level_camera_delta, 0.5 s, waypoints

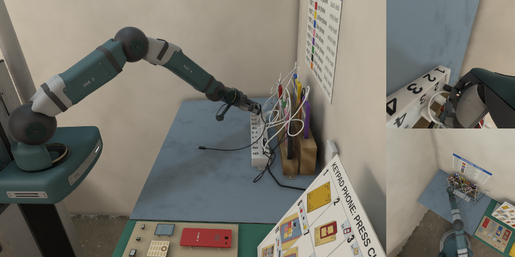R 212 538 1117, 84 52 -16, 9 16 98, 4, tips 18 34 107, 18 61 108, 7 43 74. Base. Camera 606, -5 46 89, 99 11 0

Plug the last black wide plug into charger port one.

R508501496500501500496t500504500i501495500m500500500 B500500500
